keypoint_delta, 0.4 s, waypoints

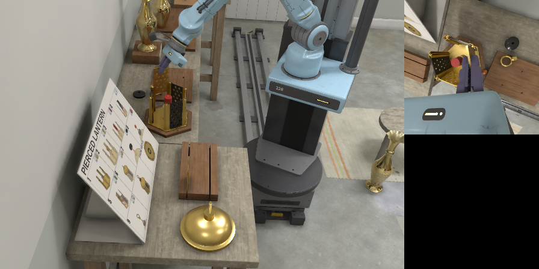R -101 793 1325, -53 80 -29, -49 0 87, 2. Base. Camera 986, 4 63 77, 100 -6 0

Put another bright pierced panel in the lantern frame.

R500560500498500504502500496 B500500500
